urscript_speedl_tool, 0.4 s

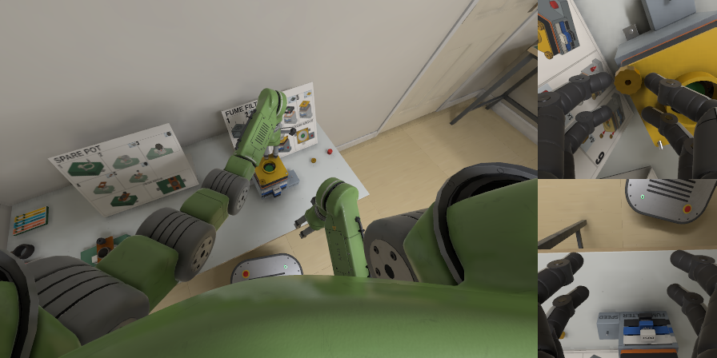R 154 677 166, 0 100 0, -91 0 -41, 79, tips 18 -48 147, 18 47 146, -18 48 147, -18 -48 147. L 8 694 477, 0 100 0, -2 0 -100, 29, tips 19 23 146, 18 -22 147, -18 -23 147, -18 23 146. Base. Camera 856, 0 89 45, 100 0 0

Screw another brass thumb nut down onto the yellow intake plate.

speedl(in_tool([0.000, 0.001, 0.000, 0.00, 0.00, 0.00]), a=5) # right
rq_move(94) # right
set_thumb([0.000, 0.000, 0.000]) # right
set_index([0.000, 0.000, 0.000]) # right
set_middle([0.000, 0.000, 0.000]) # right
set_ring([0.000, 0.000, 0.000]) # right
speedl(in_tool([0.000, 0.001, 0.000, 0.00, 0.00, 0.03]), a=5) # left
rq_move(206) # left
set_thumb([0.000, -0.008, 0.000]) # left
set_index([0.000, 0.007, 0.000]) # left
set_middle([0.000, 0.011, 0.000]) # left
set_ring([0.000, -0.010, 0.000]) # left
set_base([0.000, 0.000, 0.000])
